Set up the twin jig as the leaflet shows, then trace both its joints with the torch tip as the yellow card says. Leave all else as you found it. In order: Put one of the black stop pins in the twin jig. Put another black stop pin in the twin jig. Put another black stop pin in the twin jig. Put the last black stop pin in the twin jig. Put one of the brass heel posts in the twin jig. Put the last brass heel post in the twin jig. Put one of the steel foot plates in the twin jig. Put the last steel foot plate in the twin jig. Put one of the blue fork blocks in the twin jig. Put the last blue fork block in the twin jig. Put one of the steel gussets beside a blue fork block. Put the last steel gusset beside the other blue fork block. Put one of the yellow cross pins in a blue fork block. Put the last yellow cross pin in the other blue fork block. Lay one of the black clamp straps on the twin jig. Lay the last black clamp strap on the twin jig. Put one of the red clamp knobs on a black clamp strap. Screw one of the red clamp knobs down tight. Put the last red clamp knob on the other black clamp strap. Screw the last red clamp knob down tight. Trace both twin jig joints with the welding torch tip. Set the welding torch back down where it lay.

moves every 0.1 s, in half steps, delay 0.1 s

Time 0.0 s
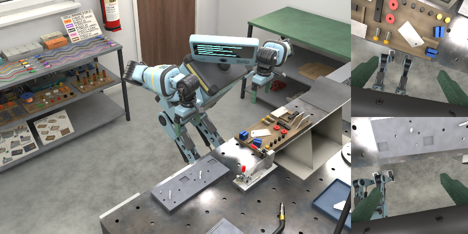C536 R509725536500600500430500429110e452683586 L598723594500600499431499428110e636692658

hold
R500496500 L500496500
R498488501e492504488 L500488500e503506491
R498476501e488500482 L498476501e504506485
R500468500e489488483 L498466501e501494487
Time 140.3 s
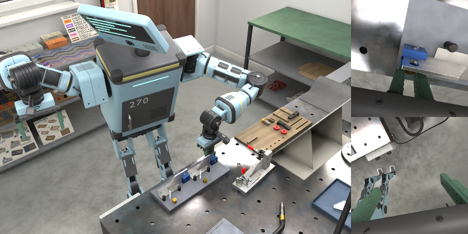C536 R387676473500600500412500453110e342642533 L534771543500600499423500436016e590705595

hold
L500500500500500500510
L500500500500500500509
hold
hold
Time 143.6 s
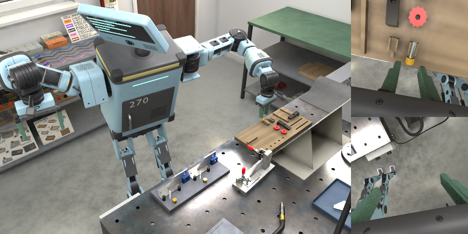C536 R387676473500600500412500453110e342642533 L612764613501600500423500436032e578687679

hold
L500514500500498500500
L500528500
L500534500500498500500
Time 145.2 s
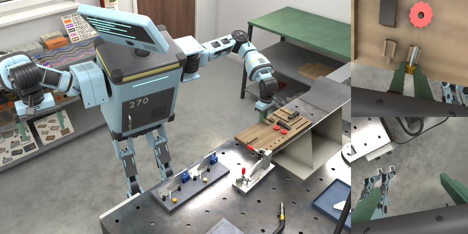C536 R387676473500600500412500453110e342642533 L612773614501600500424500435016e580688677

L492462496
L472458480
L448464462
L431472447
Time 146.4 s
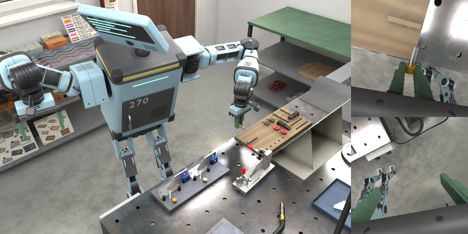C536 R387676474500600500412500453110e342642533 L572759583501600500424500435016e591691658

L414500437500502500500e525508387
L414498437e518510382
L412500436e508514375
L414500437e498514374
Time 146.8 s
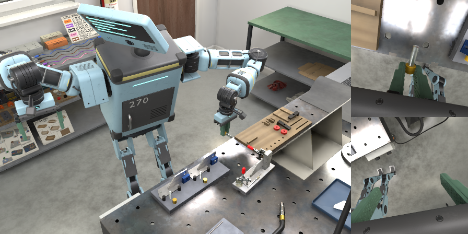C536 R387676474500600500412500453110e342642533 L553759568501600500424501435016e597694633

L416500436e487512376
L414500437e475512377
L414500437e468512384
L414502437499502503500e456514387
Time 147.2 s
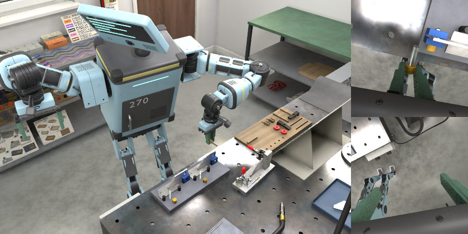C536 R387676473500600500412500453110e342642533 L534759554501600500424501435016e594697605

L414506437e449514395
L414512437e440516400
L414516437e433516407
L416518439
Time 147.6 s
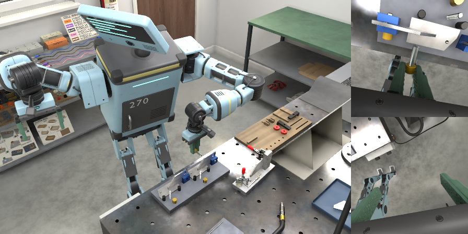C536 R387676473500600500412500453110e342642533 L515761539500600500423500436016e583700581

L417518440
L424524445
L436528451
L463534470
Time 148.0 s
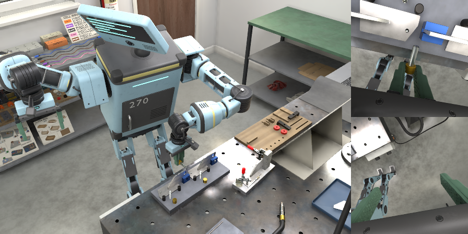C536 R387676473500600500412500453110e342642533 L498766526500600500423500436016e567704564

L488534489
L499522498
hold
hold
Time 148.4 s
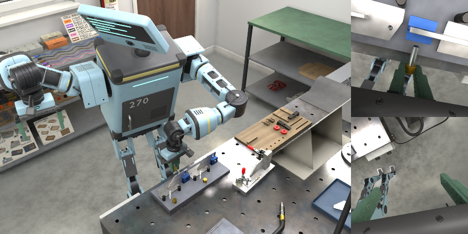C536 R387676474500600500412500453110e342642533 L495771524500600500423500436016e562708561

hold
L506500494
L511500491
L509500489500498500500
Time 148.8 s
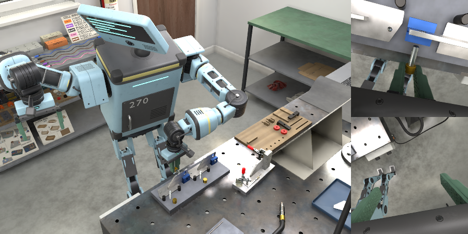C536 R387676473500600500412500453110e342642533 L495771523500600500423500436016e562708561

L508500490
L510500486e502490499
L515498483
L515498480
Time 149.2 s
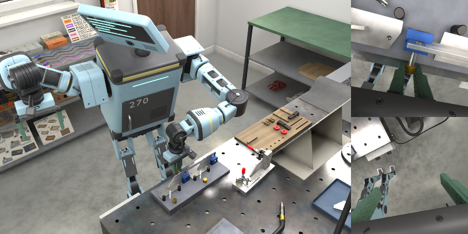C536 R387676474500600500412500453110e342642533 L498771520500600500424500435016e562707561

L517500479
L515500483
L513500487
hold
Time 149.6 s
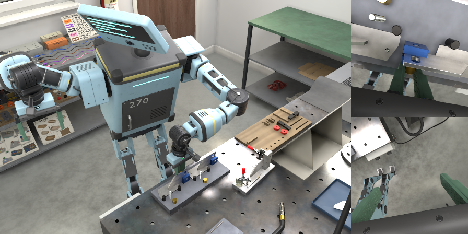C536 R387676473500600500412500453110e342642533 L501771516500600500424500435016e563707561

L501500497
hold
L500500500
L500500500500500500510
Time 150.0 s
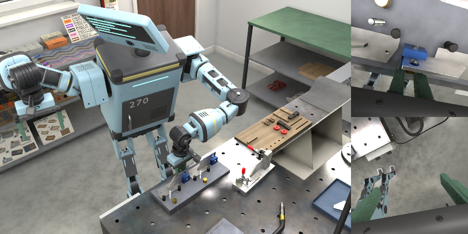C536 R387676474500600500412500453110e342642533 L502771515500600500424500435016e563707561

L500500500500500500509
hold
hold
L500496500
L500480500
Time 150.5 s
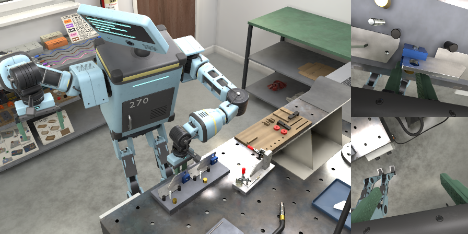C536 R387676473500600500412500453110e342642533 L502771515500600500424500435025e563707561

L501458502
L504436502
L509424506500502500509
L531436520502510499500e530458516
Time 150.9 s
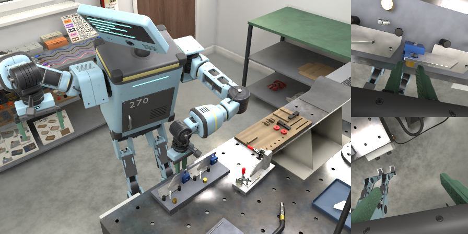C536 R387676473500600500412500453110e342642533 L502763516500600499424500435025e564703561

L554458538502518496500
L575476551502524496500
L586484556503526498500
L591488560505526497500
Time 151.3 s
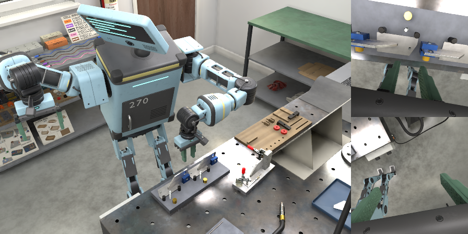C536 R387676473500600500412500453110e342643533 L513752523502600500416502445034e574696568

L588490559505526497500e560482578
L580490555505524497500
L571490549505522497500
L561494541503518498500
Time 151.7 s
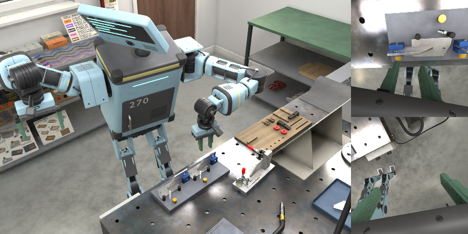C536 R387676474500600500412500453110e342643533 L531750536504600502407505462034e587693586

L554496534503516498500
L556500537503516498500
L566502545503520498500
L579504553505524497500
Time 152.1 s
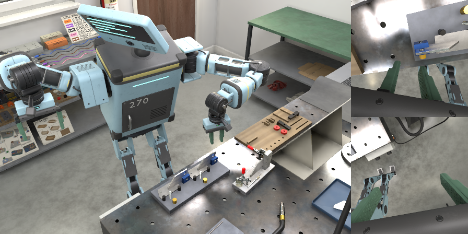C536 R387676473500600500412500453110e342643533 L544749545506600504403507475034e593692600

L588504559505526497500e521490599
L589504558505526497500e516490603
L591502560506526498500e508494598
L589504561506528498500e501498595
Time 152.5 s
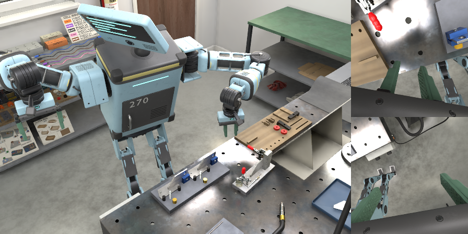C536 R387676474500600500412500453110e342642533 L562749558509599505401509495034e597690621

L591502560505528497500e495498593
L591502560505526497500e490496589
L589506561508526497500
L591506560508528497500
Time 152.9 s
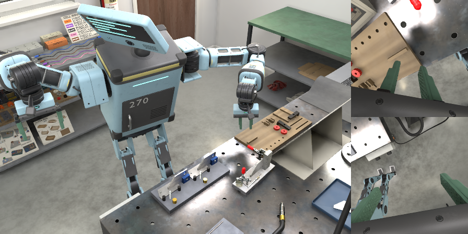C536 R387676474500600500412500453110e342642533 L582750572511599507402510515034e596690641

L589502558506528498500
L589502561506526498500
L588504559506526498500
L575504551506524498500
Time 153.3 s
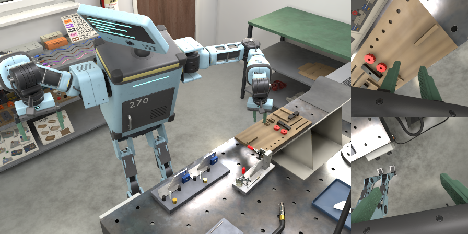C536 R387676474500600500412500453110e342642533 L604751587515598510408510538034e590690659

L564502541506520498500
L554504534504516499500
L551508533504514499500
L561512541506518498500
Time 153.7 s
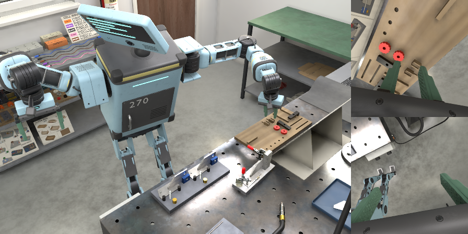C536 R387676473500600500412500453110e342642533 L616752596516598512414508550034e589689663

L574516549506522498500
L584516557507524500500
L587518558507526500500
L586518556506526498500
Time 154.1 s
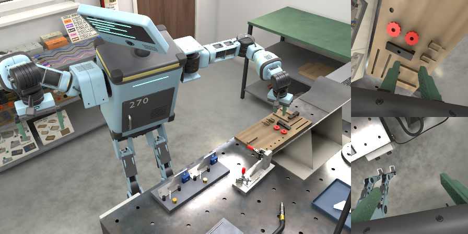C536 R387676474500600500412500453110e342642533 L632755607518597514423505563034e587689666

L583518555506524498500
L569518545506522498500
L550522532506516498500
L528528517504510499500
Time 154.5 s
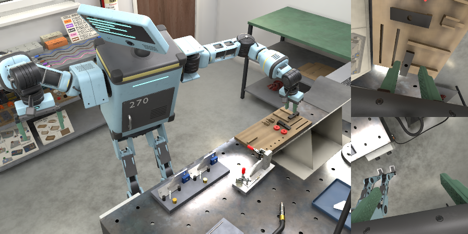C536 R387676474500600500412500453110e342642533 L649759619521597515436502576034e587689666

L513532508
L504520502
L500508500
hold
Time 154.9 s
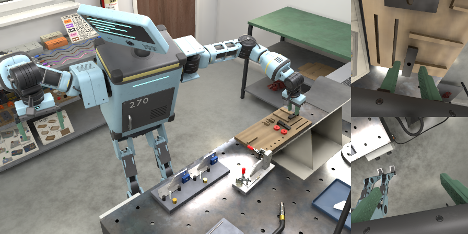C536 R387676473500600500412500453110e342642533 L653765622522596516439500579034e588690664

hold
L500510500
L500522500
L501528497
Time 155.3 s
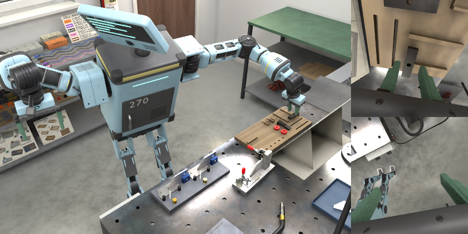C536 R387676473500600500412500453110e342642533 L653766622522596516439501579034e588690664

L502528499
L500520500
L498510501
hold
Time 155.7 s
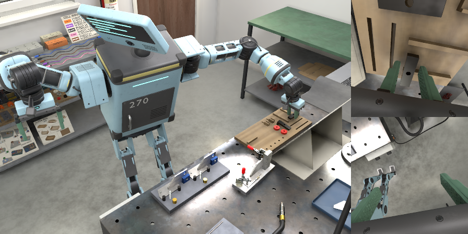C536 R387676473500600500412500453110e342642533 L653771622522596516439500579034e589691662

hold
L499500498500500500466
hold
L502500499
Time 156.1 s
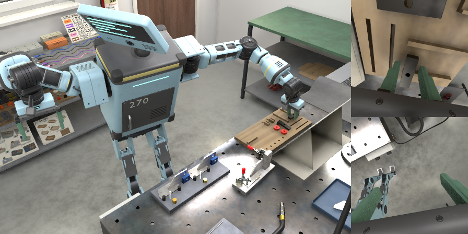C536 R387676473500600500412500453110e342642533 L653772622522596516439501579027e589691662

hold
L500496500
L500480500
L499460498
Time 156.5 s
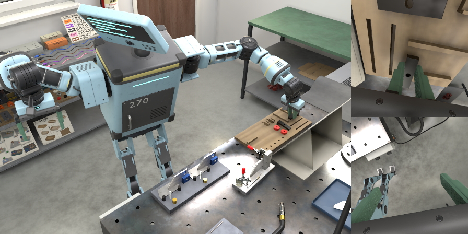C536 R387676473500600500412500453110e342642533 L653772622522596516439500579019e589691662

L490448492499496498500
L478448486497492499500
L463462470498488501500
L448476455497482502500
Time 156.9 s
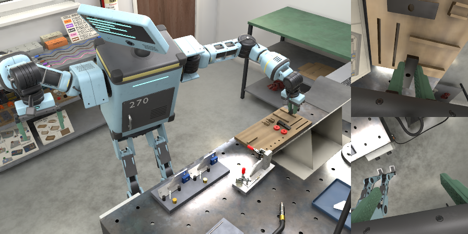C536 R387676474500600500412500453110e342642533 L651762620522596516437502577019e588689665

L432480442495476503500
L421478435494472502500
L416478431496470501500
L414480430497470502500
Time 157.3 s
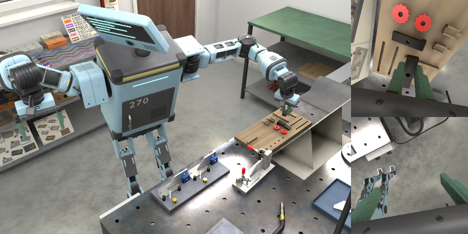C536 R387676473500600500412500453110e342642533 L637757608518597515424504565019e588689664

L416480429495472503500
L416480429495472503500
L416482429497470502500
L414482430497468502500
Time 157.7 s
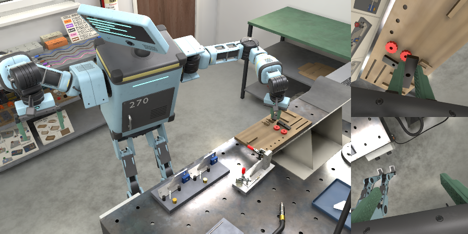C536 R387676474500600500412500453110e342642533 L616752590513598515410505544019e592691654

L414482430497470502500e517504443
L416484429497470502500e516500434
L416484429497468502500e514500428
L414486430498468504500
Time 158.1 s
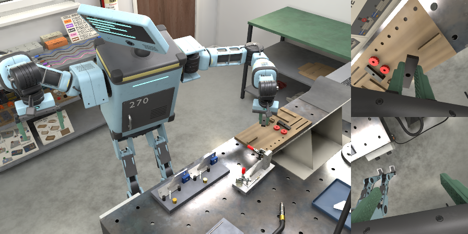C536 R387676474500600500412500453110e342642533 L600748576509598515403505525019e595691644

L414486430498470504500
L417488430498470501500
L416494431498470501500
L414498430499472503500e493504411
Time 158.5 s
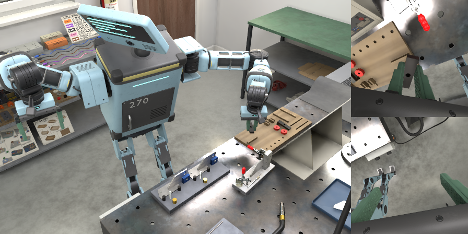C536 R387676474500600500412500453110e342642533 L582746560504599515400503502019e597693626

L416502429499472503500e487504408
L416502429499472503500e480506410
L417504430499470503500e474508411
L416508431499468503500e470510412
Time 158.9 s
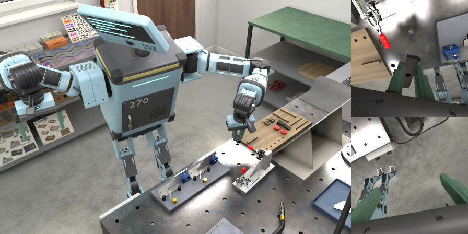C536 R387676473500600500412500453110e342642533 L563746544499599515402502480019e595694606

L416510431501468502500
L416508429501470502500
L414508430501470502500
L417510433501470502500
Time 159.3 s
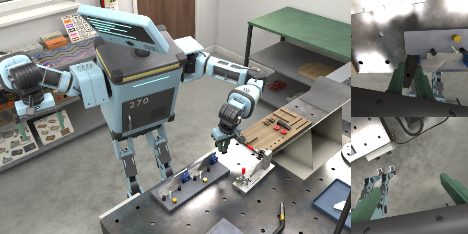C536 R387676473500600500412500453110e342643533 L545748528494599515410501457019e587697586

L426510439501470502500
L437514446501472502500e454504446
L454530461499484503500
L472544476498494501500
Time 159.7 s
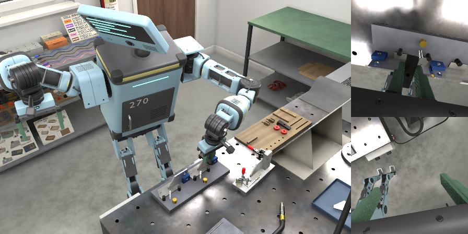C536 R387676473500600500412500453110e342642533 L529750514489598515422501438019e576699571

L488548489
L498540497
L501522502
hold
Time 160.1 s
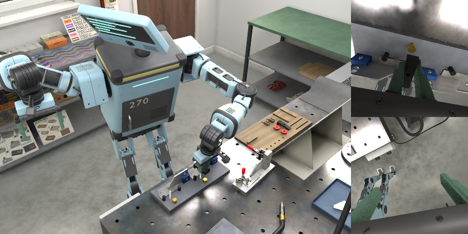C536 R387676473500600500412500453110e342643533 L525760510488598514423500436019e572704568

L500498500
hold
L500500500
L500504500
L500508500
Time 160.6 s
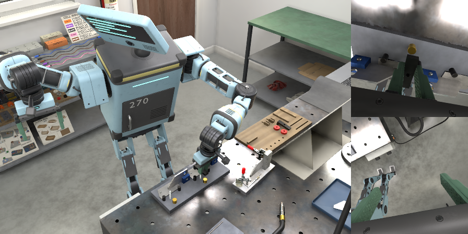C536 R387676473500600500412500453110e342643533 L525761511488598514423500436019e572704568

L500510500
L500510500
L500510500
L500510500
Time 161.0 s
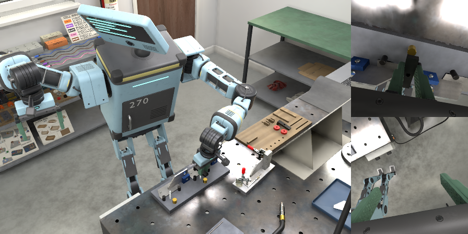C536 R387676473500600500412500453110e342643533 L525763511488598514423500436019e572705568

L500512500
L500512500
L500510500
L500508500
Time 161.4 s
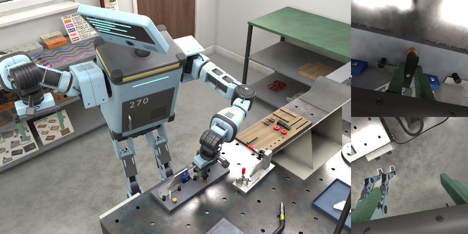C536 R387676473500600500412500453110e342643533 L525766511488598514423500436019e571707568

L500510500
L500510500
L500510500
L500510500
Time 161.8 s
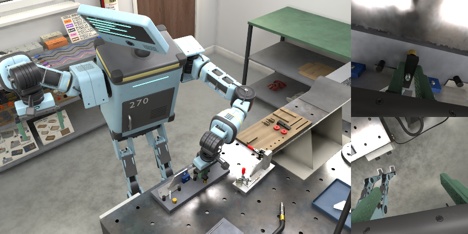C536 R387676473500600500412500453110e342643533 L525768511488598514423500436019e571708568

L500508500
hold
hold
L500500500
hold
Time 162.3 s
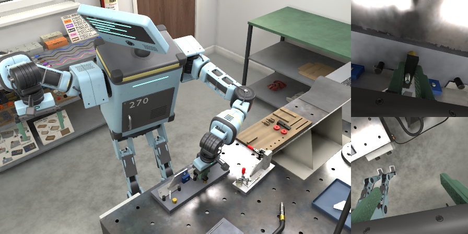C536 R387676474500600500412500453110e342643533 L525769511488598514423500436019e571709568

hold
hold
L500500500500500500511
hold
hold
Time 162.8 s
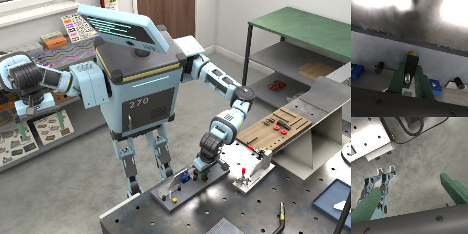C536 R387676474500600500412500453110e342643533 L525769511488598514423500436020e571709568

hold
hold
L500488500
L500470500
L511452509501500502500
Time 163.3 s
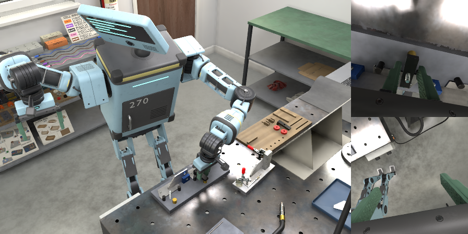C536 R387676473500600500412500453110e342643533 L525768511488598514423500436030e571708568

L526440521501500502504
L552446538503498501500
L572466553504498502500
L583480563502498503500e559484574
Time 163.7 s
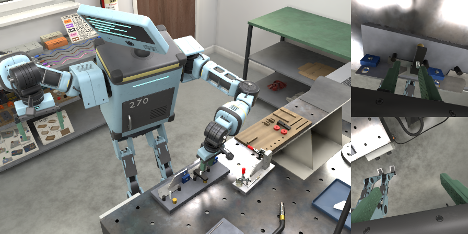C536 R387676473500600500412500453110e342643533 L531757515488598515423500436034e577703573

L584484564502498503500e555484579
L584484564504498502500e546486580
L584484564505498504500
L585484566
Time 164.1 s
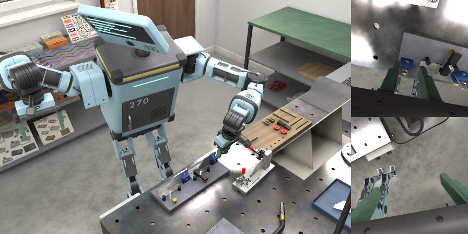C536 R387676474500600500412500453110e342643533 L549753529485598516424499434034e589700591

L585486566504498502500
L584486564504498502500
L584490564504498502500
L585496566504498502500
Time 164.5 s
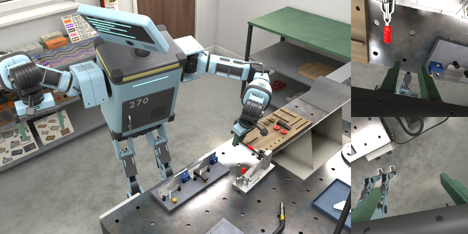C536 R387676474500600500412500453110e342642533 L567749544483597518425499433034e595698609

L586500563504498502500e510486568
L586506563504498502500e506486563
L587510565504498502500
L585514566504498502500
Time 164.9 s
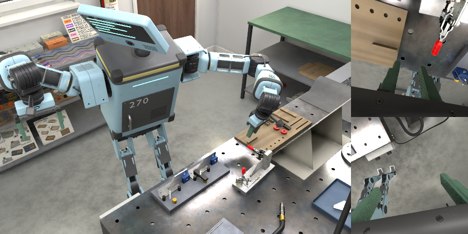C536 R387676473500600500412500453110e342643533 L586749559480596520427499432034e597695625

L584514564504498502500
L584516564504498502500
L584518564504498502500
L586518563503498501500
